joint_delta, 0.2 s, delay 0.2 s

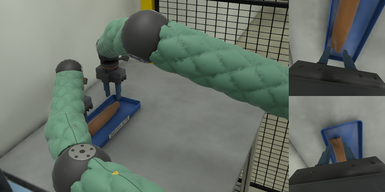R joints 113 -11 130 77 57 63 43, 903 -508 71, 0 0 -100, -100 7 0, 40. L joints 92 -11 -96 45 -85 86 -39, 920 -290 69, 0 -1 -100, -100 7 0, 40. Torso joints 606. Base. Camera 298 464 766, 37 -77 -53, -91 -41 -4

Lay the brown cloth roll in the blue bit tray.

R555494491560481511465500 L536517518577516525561500 T499 B500500500
